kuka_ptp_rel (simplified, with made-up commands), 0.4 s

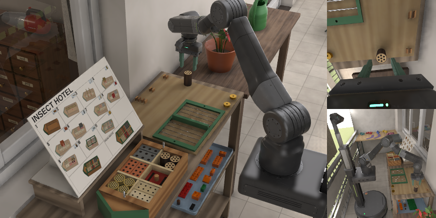R joints 32 58 52 0 70 62, 586 -408 948, 0 0 -100, 100 -7 0, 54. Torso joints 492. Base. Camera -94 1282 1995, 35 -74 -58, -90 -43 0

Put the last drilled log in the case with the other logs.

PTP_REL {A1 -0.03, A2 1.51, A3 0.82, A4 0.00, A5 -2.32, A6 0.02}
